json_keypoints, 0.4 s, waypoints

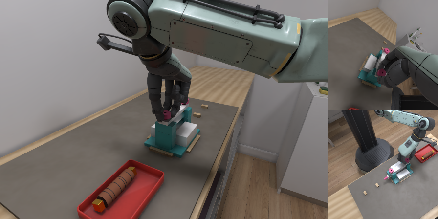R 717 15 127, 0 0 -100, -13 -99 0, 22, tips 19 35 148, 31 76 150, 8 75 149, -13 51 68. Camera 522 415 334, 41 -82 -41, -89 -46 2
{"arm": {"points": [717.4, 15.2, 247.3, 720.2, 35.6, 127.3, 714.8, -5.6, 127.3], "thumb": [19.2, 34.6, 148.2], "index": [30.8, 75.5, 149.8], "middle": [8.3, 74.9, 149.4], "ring": [-13.3, 51.3, 67.6]}}

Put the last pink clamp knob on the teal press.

{"arm": {"points": [717.7, 15.4, 247.0, 716.8, 37.4, 127.0, 718.6, -7.0, 127.0], "thumb": [18.7, 33.7, 148.3], "index": [30.7, 77.0, 149.8], "middle": [7.9, 76.6, 149.6], "ring": [-13.3, 51.1, 67.3]}}
